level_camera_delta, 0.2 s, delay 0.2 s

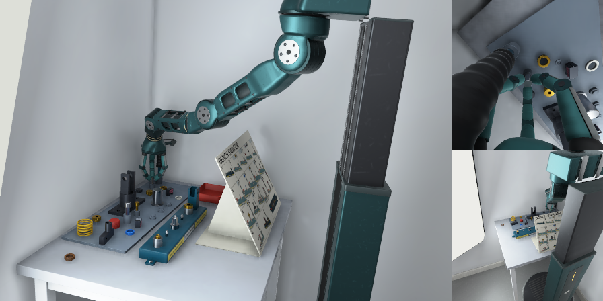R -241 506 1488, 0 100 0, 26 0 -97, 14, tips 0 -15 152, 13 8 153, -14 8 153. Base. Camera 563, 2 25 97, 100 -8 0

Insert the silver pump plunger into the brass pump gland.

R500499500500500500486t500514493i482489488m518489488 B500500500
